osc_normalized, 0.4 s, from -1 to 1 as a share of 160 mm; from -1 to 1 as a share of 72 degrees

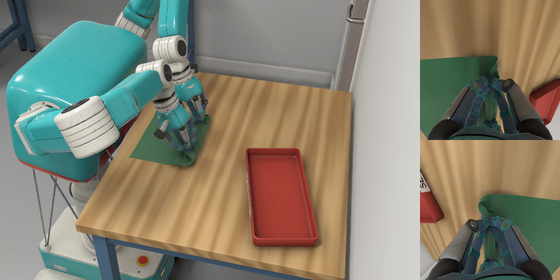R 383 -120 34, 34 3 -94, -71 67 -23, 1, tips 0 -6 124, 5 0 124, 0 9 123, -9 0 124. L 375 9 33, 35 2 -94, 62 75 25, 1, tips 0 6 124, 5 0 125, 0 -9 124, -8 0 124. Camera 730 -1033 856, -23 74 -64, 95 30 1

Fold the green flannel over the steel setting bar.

[0.001, 0.000, 0.000, 0.000, 0.000, 0.000, 0.44, 0.000, -0.314, 0.133, 0.371, 0.000, 0.200, 0.000, 0.364, 0.196, -0.366, 0.000, 0.192, 0.001, 0.000, 0.000, 0.000, 0.000, 0.000, 0.56, 0.000, 0.280, 0.124, 0.362, 0.000, 0.216, 0.000, -0.341, 0.199, -0.338, 0.000, 0.195]
